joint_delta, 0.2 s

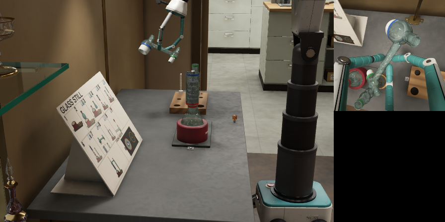R joints 89 32 -88 100 -109 74 7, 578 7 307, 37 17 -91, -39 -86 -32, 15, tips 0 -18 199, 10 6 198, -10 6 198. Torso joints 449. Base. Camera 488 1763 648, 4 -94 -33, -100 -4 -1

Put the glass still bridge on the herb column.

R535463486514503529392485t500514495i499491498m501491498
